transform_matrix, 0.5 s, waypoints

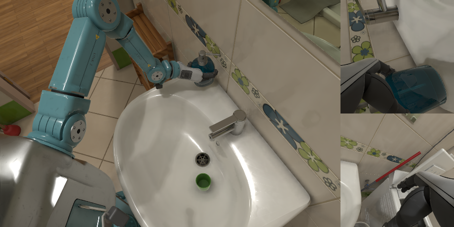R 431 30 1245, 0 0 -100, 100 0 0, 96, tips 15 -12 123, 21 106 124, 4 106 125. L 299 686 956, 22 82 -53, -97 26 0, 92, tips 12 7 124, 22 -100 126, 4 -99 125. Camera 440 112 1712, -24 41 -88, 95 29 -13
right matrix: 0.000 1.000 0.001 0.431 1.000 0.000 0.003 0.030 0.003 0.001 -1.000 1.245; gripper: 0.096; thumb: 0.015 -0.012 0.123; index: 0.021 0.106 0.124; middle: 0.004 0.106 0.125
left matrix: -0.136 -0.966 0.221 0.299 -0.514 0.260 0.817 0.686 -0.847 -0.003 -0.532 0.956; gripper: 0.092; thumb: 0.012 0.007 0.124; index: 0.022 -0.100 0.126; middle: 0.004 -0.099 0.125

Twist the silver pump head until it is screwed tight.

right matrix: 0.000 1.000 -0.001 0.433 1.000 0.000 0.000 0.033 0.000 -0.001 -1.000 1.245
left matrix: -0.094 -0.985 0.144 0.303 -0.527 0.172 0.832 0.693 -0.845 0.003 -0.535 0.951; gripper: 0.078; thumb: 0.016 -0.026 0.127; index: 0.020 -0.081 0.129; middle: 0.004 -0.090 0.126
